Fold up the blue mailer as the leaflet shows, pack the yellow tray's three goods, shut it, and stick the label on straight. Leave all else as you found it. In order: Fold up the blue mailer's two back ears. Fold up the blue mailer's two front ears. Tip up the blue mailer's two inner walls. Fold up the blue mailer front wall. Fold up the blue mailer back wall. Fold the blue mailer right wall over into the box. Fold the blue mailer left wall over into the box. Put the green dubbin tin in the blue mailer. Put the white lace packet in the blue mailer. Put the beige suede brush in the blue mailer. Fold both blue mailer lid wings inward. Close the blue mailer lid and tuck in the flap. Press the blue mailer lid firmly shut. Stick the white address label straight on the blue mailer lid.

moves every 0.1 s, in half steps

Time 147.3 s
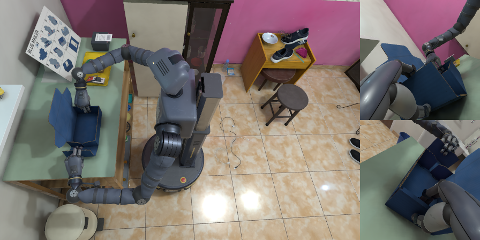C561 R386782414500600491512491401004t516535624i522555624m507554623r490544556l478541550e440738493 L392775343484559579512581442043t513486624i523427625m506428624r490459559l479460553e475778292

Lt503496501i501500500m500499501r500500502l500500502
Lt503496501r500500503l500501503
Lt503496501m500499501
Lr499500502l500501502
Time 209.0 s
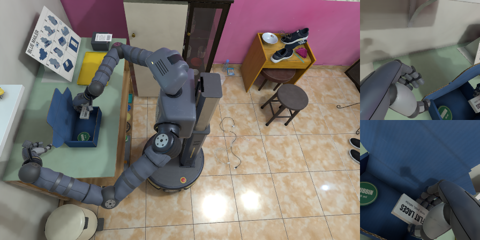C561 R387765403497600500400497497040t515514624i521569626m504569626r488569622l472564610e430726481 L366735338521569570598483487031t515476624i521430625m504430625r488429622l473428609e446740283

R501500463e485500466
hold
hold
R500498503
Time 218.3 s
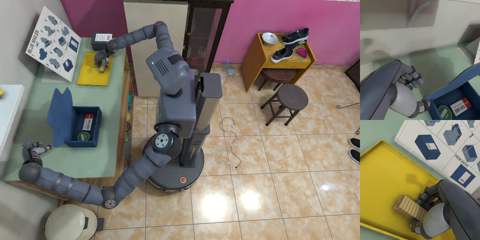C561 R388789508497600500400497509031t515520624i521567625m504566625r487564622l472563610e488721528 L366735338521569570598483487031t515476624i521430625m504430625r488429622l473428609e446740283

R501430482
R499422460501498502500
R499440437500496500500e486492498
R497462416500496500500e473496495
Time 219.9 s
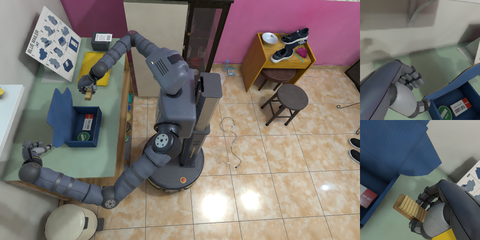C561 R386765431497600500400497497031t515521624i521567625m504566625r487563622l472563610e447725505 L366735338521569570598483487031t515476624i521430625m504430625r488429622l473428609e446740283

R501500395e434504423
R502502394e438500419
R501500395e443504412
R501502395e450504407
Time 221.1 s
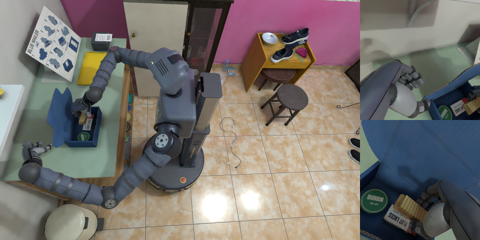C561 R386765394496600500400496497031t515521624i521567625m504566625r487563622l472563610e427726475 L366735338521569570598483487031t515476624i521430625m504430625r488429622l473428609e446740283

R493546501500498500500
R491564502
R491566502
R494558499e504520499
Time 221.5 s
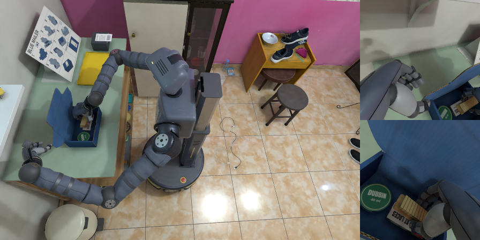C561 R385775394497600500400497496031t515521624i521567625m504566625r487563622l472563610e429733475 L366735338521569570598483487031t515476624i521430625m504430625r488429622l473428609e446740283

R497542500e503514498
R500528500
R501524502
R500518500
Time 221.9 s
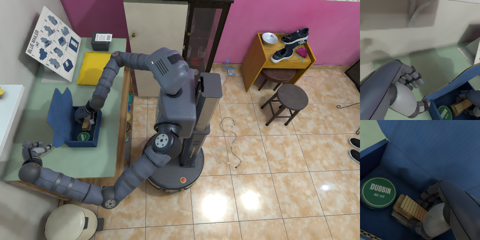C561 R384784394496600500400496496031t515521624i521567625m504566625r487563622l472563610e430736475 L366735338521569570598483487031t515476624i521430625m504430625r488429622l473428609e446740283

R500508500
hold
hold
hold
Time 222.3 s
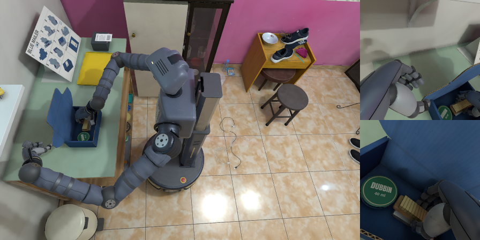C561 R384785394496600500400496496028t514522624i521565625m504565624r487564622l472563610e430736475 L366735338521569570598483487031t515476624i521430625m504430625r488429622l473428609e446740283

Rt500508499i500496499m500498500r500498500
Rt500501500i500501500m500500501r500501500
Rt500499500i500502500m500502500r500502500l500502500
Rt500498500i500503500m500503500r500503500l500503500
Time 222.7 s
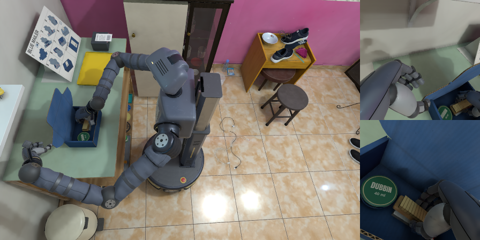C561 R384786394496600500400496496031t514521624i521567625m504566625r487565622l472563610e430736475 L366735338521569570598483487031t515476624i521430625m504430625r488429622l473428609e446740283

Rt500497500i500504500m500504500r500504500l500505500
Rt500494500i500508500m500509500r500510500l500510500
Rt500496500m500508500r500510499l500512500
Rt501499500l500510500
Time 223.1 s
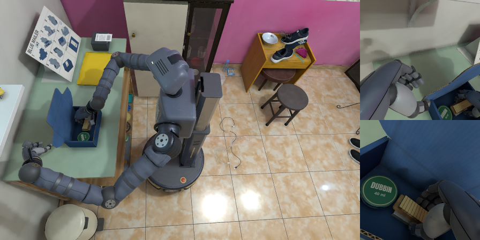C561 R384786394496600500400496496043t514516624i521574625m504574625r487574622l472574610e430736475 L366735338521569570598483487031t515476624i521430625m504430625r488429622l473428609e446740283

Rt501501500i500502500
hold
R502476503t500501500
R507436505r501500500
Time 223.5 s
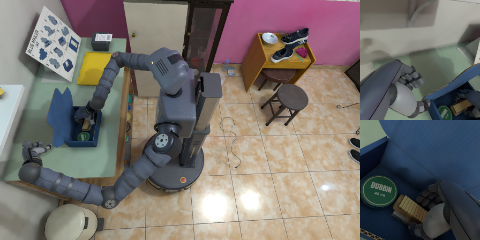C561 R384784395496600500400496496044t515517624i521576625m504576625r487577621l472579610e430736475 L366735338521569570598483487031t515476624i521430625m504430625r488429622l473428609e446740283

R513408510
R520400515e494446515
R517422515
R508464507
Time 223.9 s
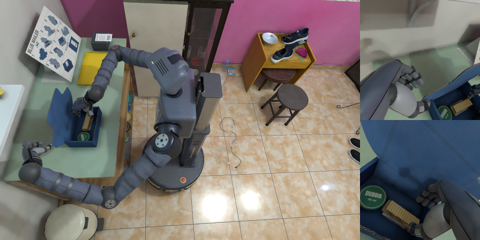C561 R388765397496600500400496496044t515517624i521576625m504576625r488577621l472579610e429726478 L366735338521569570598483487031t515476624i521430625m504430625r488429622l473428609e446740283

R501494502
hold
hold
R497476535500490503500t500503500i500499500r500498500l501498500
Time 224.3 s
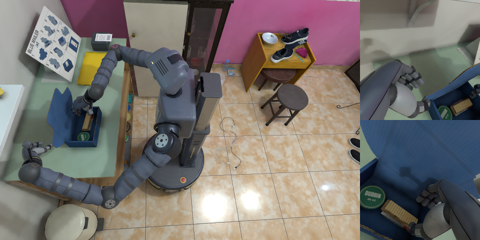C561 R388764397496600500400496496044t515517624i521576625m504576625r488577621l472579610e429726478 L366735338521569570598483487031t515476624i521430625m504430625r488429622l473428609e446740283

R496452572499482508500t500508499i500497500m500499500r500496500l501496500
R495440588499480511500t500501500i500500501m500500501
R497442587497480510500t500505499i500497500m500498500r500496500l500497500
R494446579496482508500t500501500i500497500m500497500e560476582
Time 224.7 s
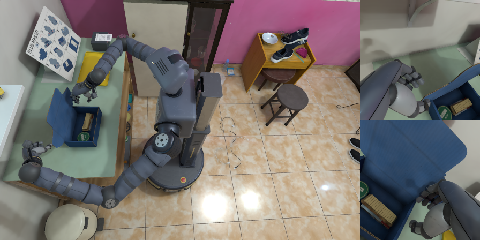C561 R387753414490599498402489482039t515521624i521575626m504576625r488573621l473575610e438721497 L366735338521569570598483487031t515476624i521430625m504430625r488429622l473428609e446740283

R492450573495484507500t500502500i500498500m500499500r500498500l500498500e560478572
R486456562491488502500t500506499i500496499m500498499e551484554 Le500498497
R481464551486492496500t500499500i500499500m500499500
R475474535479498489500t500505500i500496500m500498500
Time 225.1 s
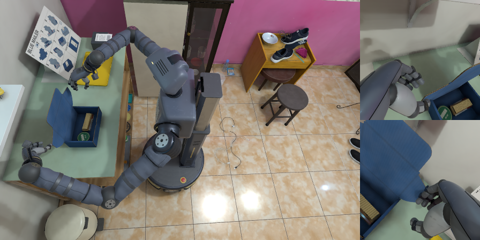C561 R383743428489599490405486474031t515526623i521570625m504573625r488571621l473573610e449717509 L366735338521569570598483487031t515476624i521430625m504430625r488429622l473428609e446740283

R470484524475500484500t500498501i500500501m500498500
R466488515475504481500t500502500i500499500m500499500
R466490512474506480500t500497500i500501500m500498500
R466492512471504480500
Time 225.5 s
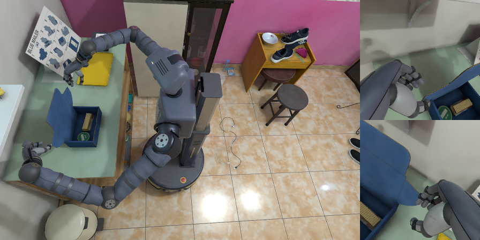C561 R378740431500596474403493477030t515526624i521569625m504572625r488571621l473573610e450718510 L366735338521569570598483487031t515476624i521430625m504430625r488429622l473428609e446740283

R466492512471504480500
R465492510471506480500
R466492509471506480500
R467494510473506478500
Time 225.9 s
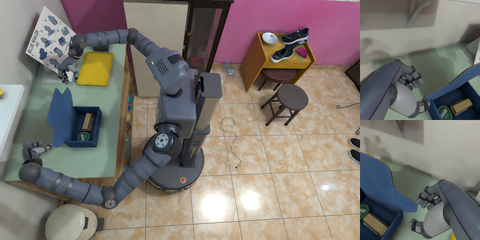C561 R370738432515586450402506481032t515523624i521570625m504570625r488571621l473573610e448721507 L366735338521569570598483487031t515476624i521430625m504430625r488429622l473428609e446740283

R467494510474504480500
R466494512474504480500
R469494509474504480500
R481496505483504488500
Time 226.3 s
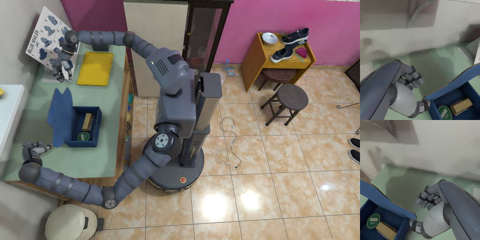C561 R363736434526570434403518481032t515523624i521570625m504570625r488571621l473573610e444723503 L366735338521569570598483487031t515476624i521430625m504430625r488429622l473428609e446740283

hold
hold
hold
R499524480500498500500t500503500i500497500m500497500r500497500l500497500 L500522523t500498500i500502500m500503500r500503500l500502500
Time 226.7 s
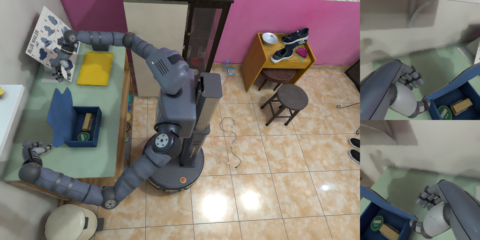C561 R362735434526568432403519482032t515523624i521570625m504570625r488571621l473573610e443724502 L366735338521569570598483487031t515476624i521430625m504430625r488429622l473428609e446740283

R499544460500496500500i500498500m500499500r500495500l500495500e494514489 L501544543500498497500t500495500m500501500r500504500l500504500
R499546457t501512498i500493499m500497500 L502546544t500498500m500503500l500503500
R501532469t500503500i500496500m500497500r500497500l500497499 L500532533500500497500t500496500i500502500m500501500r500503500l500503500
R504524476t500499500i500499500m499500500 L503524526t501488497i500506499m500504499
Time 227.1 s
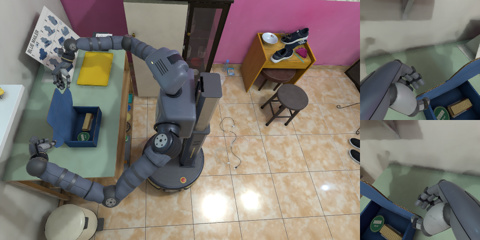C561 R362744426527568432404519480019t516531623i521564625m504567625r488566621l473568609e442727500 L366744346522568570597482488026t515473624i521432625m504433625r488434622l472431609e446745286

R502518480500500500500t500504499i500497499m500498499l500499500 L501520520t500499500i500499500m500501500
R503512488t500499501i500500501m500498500 L499512511t500492498i500504499m500503499
R501504494t500503500i500497500m500499500 L500504503t499505502i500500501m500501501
Rt501510497i500493498m500497499 Lt500498500i500502500m500501500
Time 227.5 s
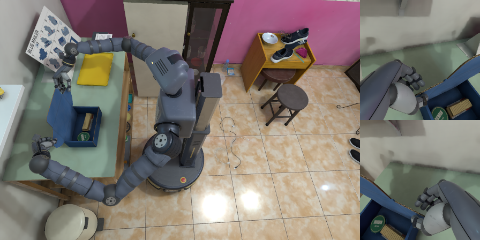C561 R363747423528568432404519480019t515530624i521564626m504565625r488566621l473567609e442728499 L366747349522568570597481488015t515466623i521436625m504435625r488435622l472432609e446746287

Rt500501500i500498499m500500501r500495500l500496500 Lt500502502i500500501m500502501r500503500l500503500
Rt500506499i500496499m500498500r500493500l500494500 Lt500497500i500504500m500505500r500505500l500505500
Rt501513496i500493498m500496499 Lr500505500l500505500
Rt502522491i499488496m500493497l500496500 Lt500496500i500505500m500505500r500505500l500505500
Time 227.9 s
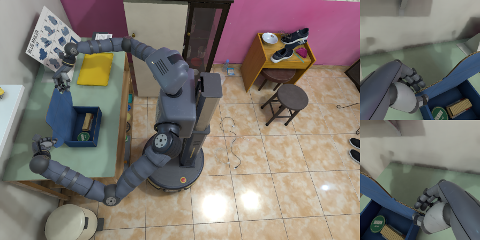C561 R363747423528568432404519480010t516536623i521559624m504564625r488560621l473563609e442728499 L366747349522568570597481488013t515467624i521438625m504439625r488438622l472436609e446746287

Rr500498500 Lt500497500i500504500m500505500r500505500l500505500
Rt502514494i499489496m500496499r500498500l500497500 Lt500497500i500505500m500505500r500505500l500505500
Rt502514494i500488496r500496499 Lt500496500i500505500m500505500r500505500l500505500
Rt502515494i500487496m500496500l500498500 Li500505500m500506500r500505500l500505500
